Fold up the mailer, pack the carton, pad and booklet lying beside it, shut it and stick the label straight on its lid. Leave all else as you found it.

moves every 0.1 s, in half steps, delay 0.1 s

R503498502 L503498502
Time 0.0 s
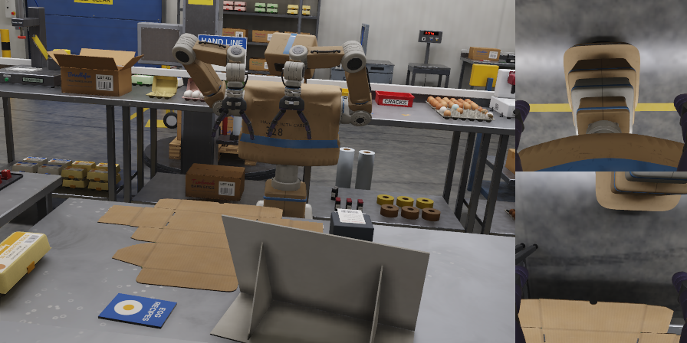C517 R485620747500600500600500494126t500426646i500574647e437545776 L538615741500600500400500506126t500575646i500426647e592542760

hold
hold
R501496503
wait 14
R503502499t500501500i500499500 L506504499499496502500t500499500i500501500
R506522483498498499500t500512500i500488500 L527530486498476503500t500488500i500512500
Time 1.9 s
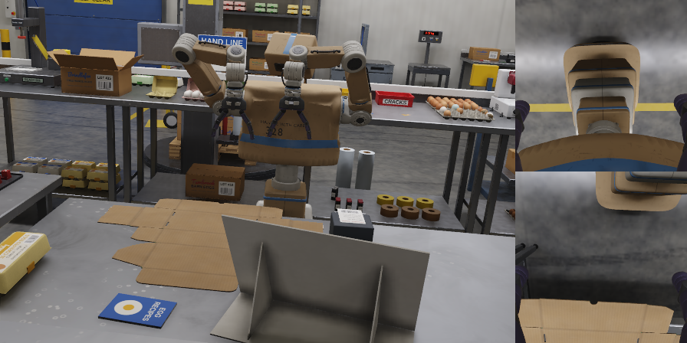C517 R484620747500600500600500494126t500426646i500574647e436545776 L538615741500600500400500506126t500575646i500426647e592542760

R510542464497496498500 L551560470497452505500
R512554453495494497500t500510499i500489499 L566574461499440506500t500489500i500511500
R509556454493494496500t500507499i500490499 L568576462499436506500t500493500i500511500
R507554458493494496500t500506500i500489500 L563572466497434505500t500494500i500511500
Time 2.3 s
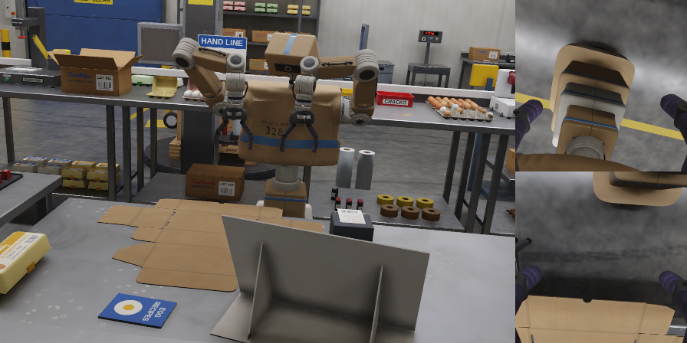C517 R486630739502600498600498497105t500438646i500560647e438549769 L548628734497600498404496471105t500561646i500439647e602548748

R509550463493496496500t500506500i500488500 L557564472497438505500t500495500i500511500
R506532478495498497500t500506500i500488498 L538540484498460503500t500494500i500511500
R501510494t500507500i500488494 L514510497499486502500t500493500i500511496
Rt500508500i500487488 L502498504t500492499i500511491
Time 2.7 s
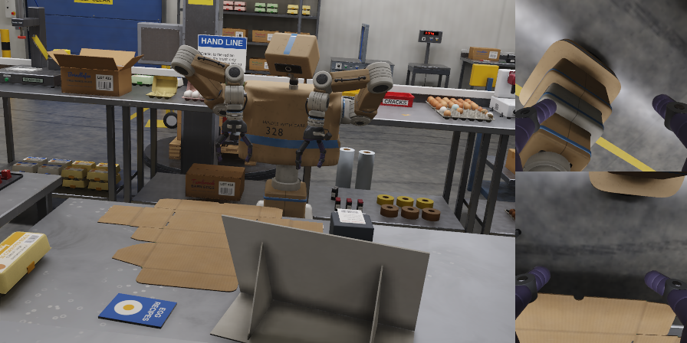C517 R487638732505600495600495500082t500446646i500545646e438554762 L558640728494600496421493440084t500554647i500453647e614557740

R501496503t500508500i500487486 Lt500492500i500513485
Rt500508497i500489490 Lt500492496i500511487
R502490501t500508493i500497495 L502492501t500492493i500504493
R502480501t500508490i500497499e497500489 L502480501t500492490i500503497e498492496
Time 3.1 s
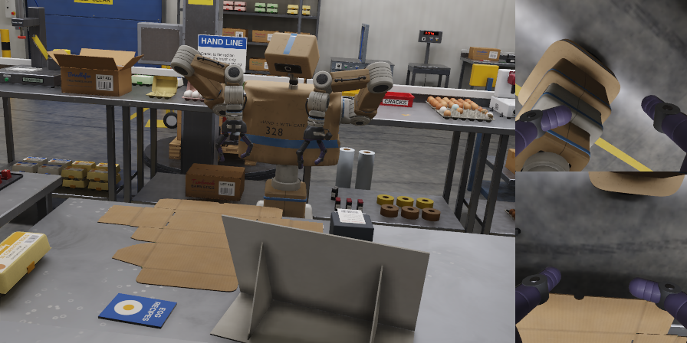C517 R487638732505600495600495500059t500455645i500531632e438555762 L558639729494600495421493439060t500545645i500468633e614557740

R502468504t500512487e493496481 L501466503t500488488i500503499e498482492
R502458504t500510491i500499499e494486482 L501458503t500489491e498474492
R501450503t500505501i500493498e497480486 L501450503t500495499i500505498e498470496
R502446501t500494505i500499500e499476490 L501446503t500505503i500501500e498466499
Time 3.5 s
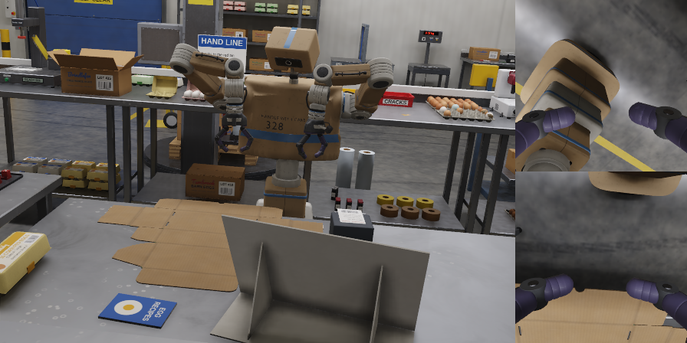C517 R487631732505600495600495500042t500470631i500528631e436553760 L558632729494600495421493440041t500530631i500472630e614553739

R501452503t500498499i500501500e501474491 L501452503t500502498e498466499
R502456504t500502495i500503501e501474491 L502456501t500499496e498468496
R503456502t500505495e502474489 L502456501t500496496e498468496
R502456501t500500499i500499500e501472491 L503458502t500499500i500502499e498468496
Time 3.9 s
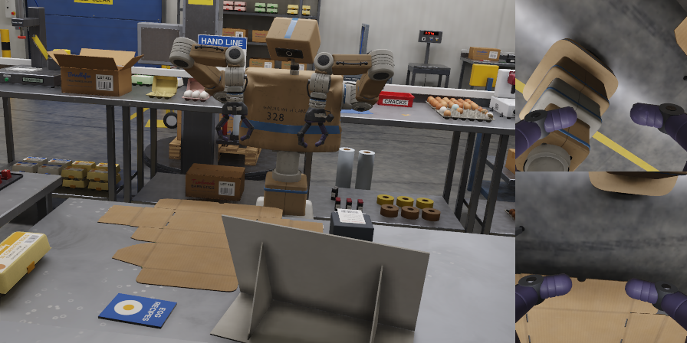C517 R487621732505600495600495500042t500469631i500528630e436547759 L557622728494600495421493440042t500531631i500473630e614546739

R501456503t500505498i500490496e501470491 L502456504t500493497i500510496e498464499
R501456503t500502499i500501500e501470494 L501456503t500498500i500499500e497464498
R502456501i500503501e503468495 L501456503e497466498
R503456502i500505502e502464497 L502456501t500502501e498468496
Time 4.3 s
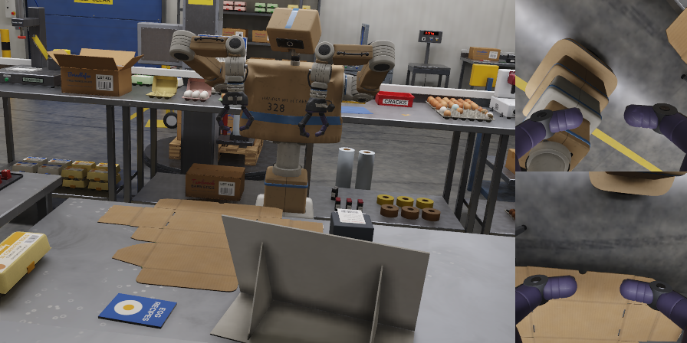C517 R487613732505600495600495500034t500472630i500523629e436540758 L557614729494600495421493440032t500527629i500478628e614538739

R502458504e504462498 L502458501e498468496
R502458504e503460499 L502460504e498468496
R501458503e503460499 L502458504e498468496
R502456501e503460499 L501456503e498466496
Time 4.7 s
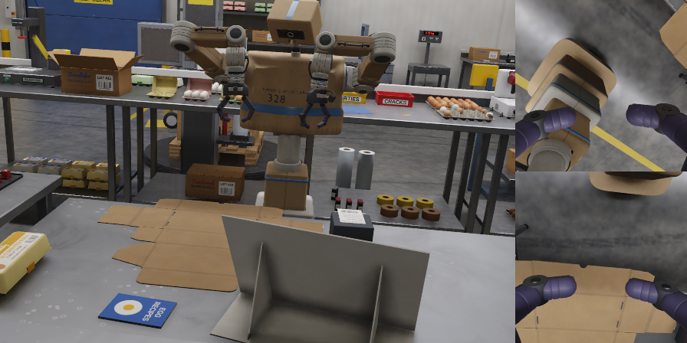C517 R487603732505600495600495500039t500472630i500527631e436532758 L558604728495600495421493440040t500528630i500472630e614531738

R501460503e502464497 L501462503e498468496
R502468504e500466496 L503468502e499470494
R502480504e500478496 L503480502e498480496
R502492501
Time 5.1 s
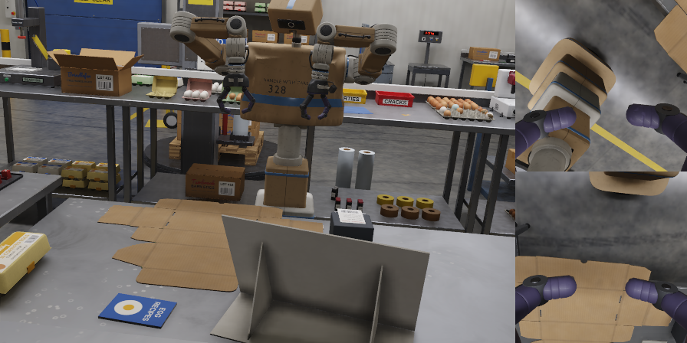C517 R487596732505600495600495500039t500472630i500527631e436524757 L558597728495600495421493440040t500528630i500472630e614524737

hold
hold
hold
hold
B501499500
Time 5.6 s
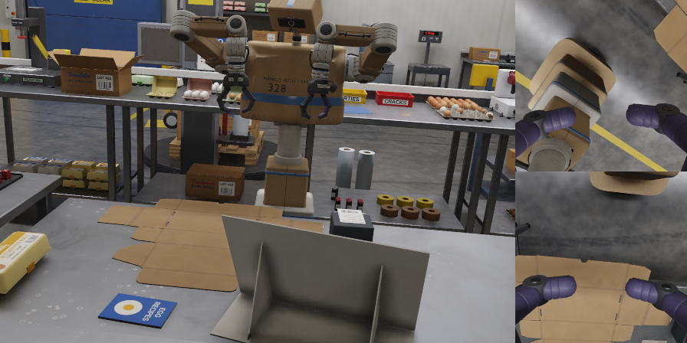C517 R487596732505600495600495500039t500472630i500527631e436523757 L558597728495600495421493440040t500528630i500472630e614523737

B504497499
B509494498
B514490496
B520485495
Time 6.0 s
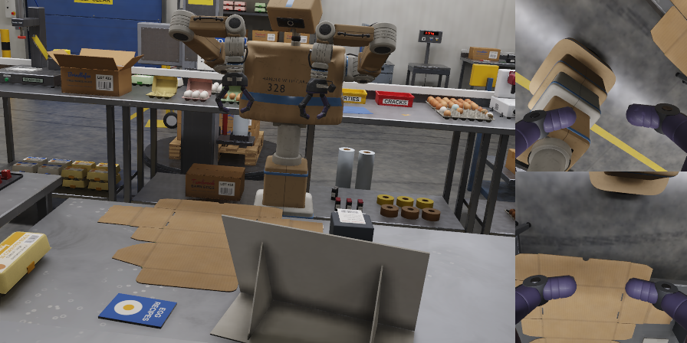C517 R486596731505600494600495499039t500472630i500527631e434523756 L556597727494600495421493440040t500528630i500472630e612523735

B525482494
B529479493
B533476492
B536473491
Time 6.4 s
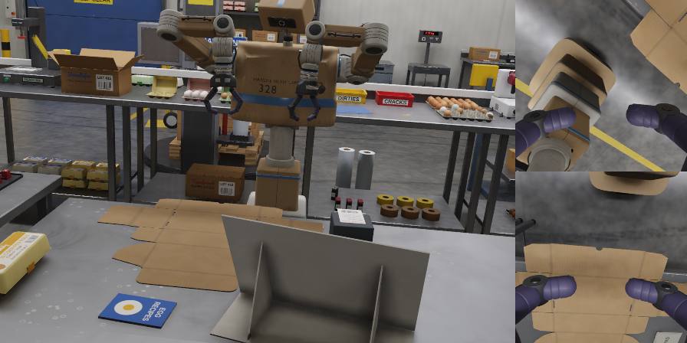C517 R475596720505600495600495497039t500472630i500527631e425523748 L545597715494600496419493441040t500528630i500472630e603523724

B538471490
B541470490
B543468490
B544467489
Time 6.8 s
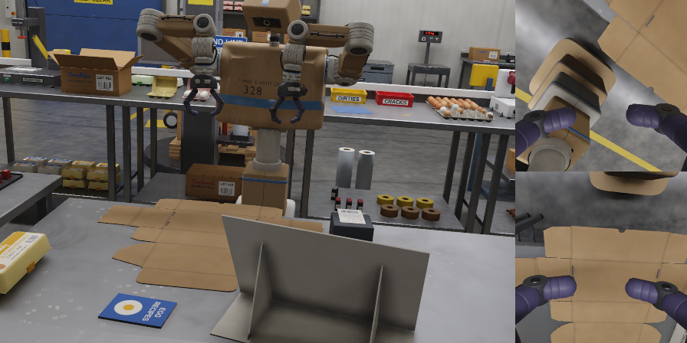C517 R458596707505600494600495494039t500472630i500527631e410523736 L528597699494600495418493444040t500528630i500472630e587523707

B544468489
B544468489
B543468490
B540471490
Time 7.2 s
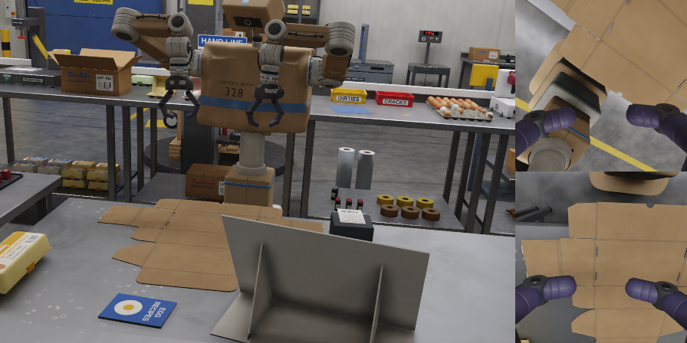C517 R439596691504600494599495491039t500472630i500527631e392523722 L509597682494600496416493447040t500528630i500472630e568523688

B538472490
B535474491
B532477493
B528479493
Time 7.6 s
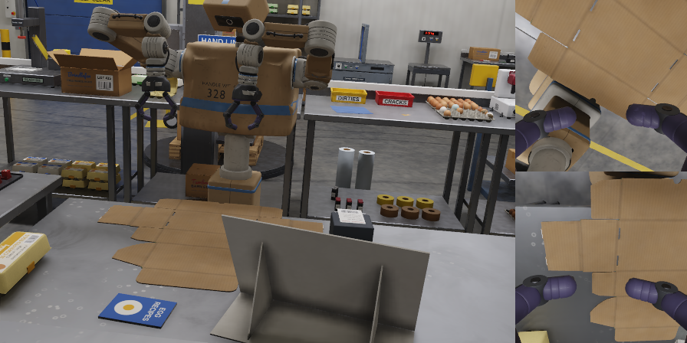C517 R423596679504600494599495488039t500472630i500527631e377523711 L493597668494600496414493449040t500528630i500472630e552523672

B523483494
R504496505 B519486495
B514490497
B508494498
